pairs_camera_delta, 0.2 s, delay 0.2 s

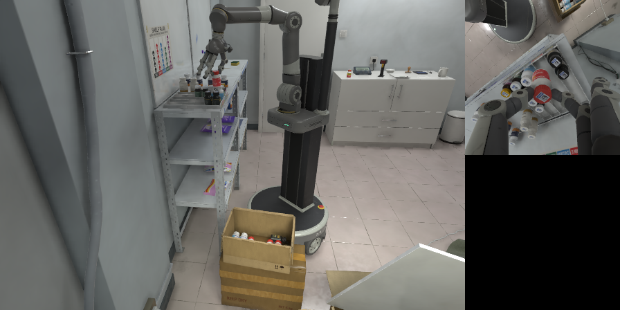R -91 -463 1553, -9 81 57, -71 35 -61, 29, tips 0 -27 176, 30 103 174, 0 25 178, -30 95 176. Base. Camera 1577, -3 -89 -46

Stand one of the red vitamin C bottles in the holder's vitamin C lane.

position x=+5 y=+51 z=+25 rotation rx=+1.6 ry=-1.4 rz=+0.6 grip=-15 thumb thumb_x=+0 thumb_y=+7 thumb_z=-2 index index_x=+0 index_y=+5 index_z=-3 middle middle_x=+0 middle_y=-12 middle_z=-4 ring ring_x=+0 ring_y=+0 ring_z=-1 | base forward=+0 left=+0 turn_left=+0.0
